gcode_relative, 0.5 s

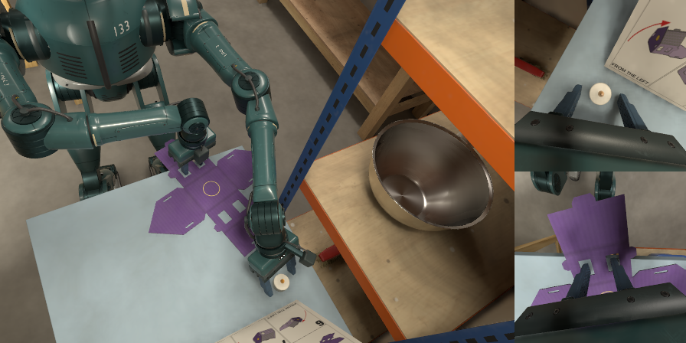R 376 153 12, -1 0 -100, -37 93 0, 38. L 731 257 20, 43 16 -89, 36 -93 0, 66. Base. Camera 845 12 824, -42 32 -85, 36 92 16

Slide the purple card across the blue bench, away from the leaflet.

T1 G91 G1 X0.0 Y0.0 Z0.0 A0.0 B0.0 C0.0 S37.9
T2 G91 G1 X6.9 Y2.4 Z0.0 A0.5 B0.5 C0.0 S65.6
